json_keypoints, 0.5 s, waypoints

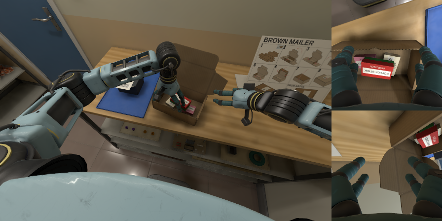R 507 -150 1020, 64 39 -66, -43 90 11, 75, tips 18 -46 132, 19 45 131, -19 45 131, -19 -45 132. L 455 84 972, 0 -3 -100, 27 96 -3, 112, tips 18 66 131, 19 -66 131, -19 -66 131, -19 66 132. Base. Head 14 57. Camera 121 14 1427, 52 13 -84, 24 -97 0
{"right": {"points": [430.0, -195.8, 1099.0, 527.3, -192.0, 1014.4, 486.8, -107.1, 1024.6], "thumb": [18.5, -45.8, 131.6], "index": [18.6, 45.0, 131.4], "middle": [-18.6, 45.4, 131.3], "ring": [-18.6, -44.8, 131.6]}, "left": {"points": [455.8, 87.4, 1091.5, 473.2, 147.4, 969.7, 437.3, 20.8, 973.4], "thumb": [18.4, 65.9, 131.3], "index": [18.6, -65.7, 131.2], "middle": [-18.6, -65.7, 131.2], "ring": [-18.6, 66.2, 131.6]}, "base": [0.0, 0.0, 0.000], "head": [0.240, 1.000]}

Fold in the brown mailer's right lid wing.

{"right": {"points": [458.0, -210.4, 1077.0, 562.7, -183.0, 1016.7, 530.7, -130.3, 1016.6], "thumb": [18.5, -33.7, 130.6], "index": [18.6, 28.1, 129.9], "middle": [-18.6, 27.8, 129.8], "ring": [-18.6, -27.9, 130.0]}, "left": {"points": [458.2, 78.5, 1089.7, 467.7, 143.6, 969.7, 436.3, 15.7, 970.0], "index": [18.6, -65.8, 131.3], "middle": [-18.6, -65.8, 131.3], "ring": [-18.6, 66.3, 131.6]}, "base": [0.1, -0.2, 0.000]}
